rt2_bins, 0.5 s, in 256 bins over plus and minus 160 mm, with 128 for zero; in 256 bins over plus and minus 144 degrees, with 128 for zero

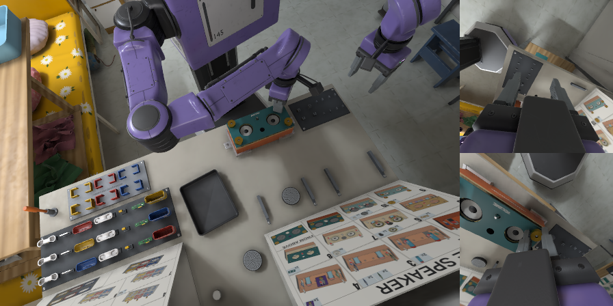R 364 -5 80, 0 0 -100, -56 83 0, 23. L 466 198 142, 0 0 -100, 100 5 0, 63. Base. Camera 643 -291 685, -36 11 -93, 54 83 -11

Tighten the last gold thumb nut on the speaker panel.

0 128 128 128 128 128 71 255 128 128 128 128 128 128 84 128 128 128
